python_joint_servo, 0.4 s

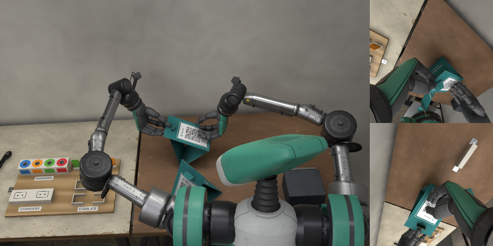R joints 130 5 -94 78 -64 66 -12, 538 213 148, 11 89 -43, -4 -43 -90, 13, tips 15 33 124, 21 61 125, 4 62 125, -12 61 122, -27 63 109. L joints -20 111 46 81 138 -97 89, 517 332 161, -17 -92 -36, -9 -35 93, 0, tips 15 -38 124, 21 -50 125, 4 -50 123, -12 -48 122, -28 -48 109. Torso joints 102. Base. Camera -584 77 1247, 71 12 -69, 11 -99 -7
right.servo_j([2.277, 0.087, -1.641, 1.353, -1.125, 1.145, -0.209])
right.gripper.move(0.013)
right.move_thumb(0.015, 0.033, 0.124)
right.move_index(0.021, 0.061, 0.125)
right.move_middle(0.004, 0.062, 0.125)
right.move_ring(-0.012, 0.061, 0.122)
right.move_little(-0.027, 0.063, 0.109)
left.servo_j([-0.348, 1.942, 0.800, 1.417, 2.403, -1.691, 1.551])
left.gripper.move(0.000)
left.move_thumb(0.015, -0.038, 0.124)
left.move_index(0.021, -0.050, 0.125)
left.move_middle(0.004, -0.050, 0.123)
left.move_ring(-0.012, -0.048, 0.122)
left.move_little(-0.028, -0.048, 0.109)
torso.move(0.102)
base.move(0.000, 0.000, 0.000)

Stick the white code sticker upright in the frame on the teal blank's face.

right.servo_j([2.302, 0.271, -1.629, 1.560, -1.125, 1.153, -0.180])
right.move_thumb(0.015, 0.034, 0.124)
right.move_middle(0.004, 0.061, 0.125)
right.move_little(-0.027, 0.062, 0.109)
left.servo_j([-0.351, 1.942, 0.799, 1.415, 2.403, -1.690, 1.548])
left.move_thumb(0.015, -0.052, 0.119)
left.move_index(0.020, -0.041, 0.122)
left.move_middle(0.004, -0.049, 0.123)
left.move_ring(-0.012, -0.047, 0.121)
